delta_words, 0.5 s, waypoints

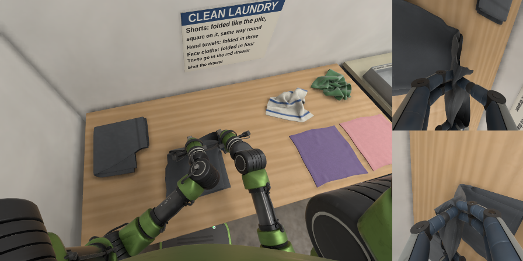R 109 722 362, -12 89 44, 46 44 -77, 0, tips 0 -8 143, 12 6 144, -12 7 144. L -18 722 327, -11 89 44, -26 -46 85, 0, tips 0 7 140, 12 -10 145, -12 -11 145. Base. Head -5 60. Camera 1705, 0 87 50, 100 0 0

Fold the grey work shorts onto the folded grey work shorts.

R right 20 down 21 near 75 tipaway 2 ccw 1t500518491i500488495m500487494 L right 19 down 21 near 73 tipaway 2 close 1t500487494i500514493m500515493 B500500500 E501500
